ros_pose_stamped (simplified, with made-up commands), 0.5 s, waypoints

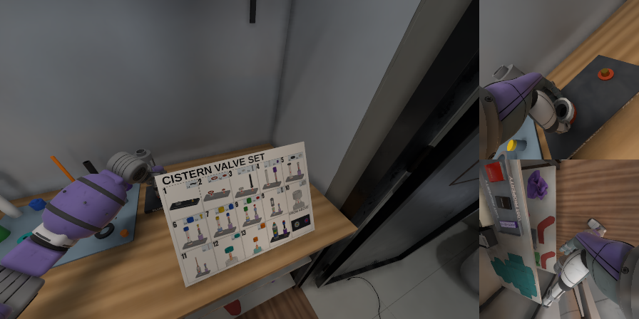R 140 -107 677, 11 99 -12, 17 -14 -97, 96, tips 15 -12 123, 21 106 124, 4 106 125, -13 107 122. L 547 377 866, -1 1 -100, -95 -32 0, 48, tips 15 -14 124, 24 -76 125, 6 -77 125, -9 -41 60. Base. Head 9 37. Camera 168 13 1337, 79 12 -61, 15 -99 0
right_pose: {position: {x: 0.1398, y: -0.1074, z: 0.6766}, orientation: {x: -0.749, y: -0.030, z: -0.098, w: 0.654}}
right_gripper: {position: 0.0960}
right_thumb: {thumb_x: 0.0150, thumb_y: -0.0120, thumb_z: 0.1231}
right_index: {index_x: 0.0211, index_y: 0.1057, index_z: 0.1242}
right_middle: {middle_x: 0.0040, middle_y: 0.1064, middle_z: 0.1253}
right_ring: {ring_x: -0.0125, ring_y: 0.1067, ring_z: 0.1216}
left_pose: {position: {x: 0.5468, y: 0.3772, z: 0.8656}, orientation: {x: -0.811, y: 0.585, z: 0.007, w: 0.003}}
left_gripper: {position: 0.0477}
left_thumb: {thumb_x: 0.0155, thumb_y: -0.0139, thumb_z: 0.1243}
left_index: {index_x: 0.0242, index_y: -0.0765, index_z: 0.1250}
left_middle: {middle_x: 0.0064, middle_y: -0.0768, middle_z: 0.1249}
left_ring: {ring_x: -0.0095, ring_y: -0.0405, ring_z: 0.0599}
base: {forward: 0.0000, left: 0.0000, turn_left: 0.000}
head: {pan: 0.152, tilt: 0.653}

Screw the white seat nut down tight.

right_pose: {position: {x: 0.1401, y: -0.1072, z: 0.6766}, orientation: {x: -0.749, y: -0.030, z: -0.098, w: 0.654}}
right_thumb: {thumb_x: 0.0149, thumb_y: -0.0120, thumb_z: 0.1231}
right_index: {index_x: 0.0211, index_y: 0.1056, index_z: 0.1243}
right_middle: {middle_x: 0.0039, middle_y: 0.1063, middle_z: 0.1253}
right_ring: {ring_x: -0.0126, ring_y: 0.1067, ring_z: 0.1216}
left_pose: {position: {x: 0.5467, y: 0.3768, z: 0.8654}, orientation: {x: -0.428, y: 0.904, z: 0.000, w: 0.004}}
left_gripper: {position: 0.0330}
left_thumb: {thumb_x: 0.0174, thumb_y: -0.0437, thumb_z: 0.1180}
left_index: {index_x: 0.0226, index_y: -0.0612, index_z: 0.1221}
left_middle: {middle_x: 0.0062, middle_y: -0.0625, middle_z: 0.1210}
left_ring: {ring_x: -0.0105, ring_y: -0.0415, ring_z: 0.0569}
base: {forward: 0.0001, left: 0.0000, turn_left: 0.000}
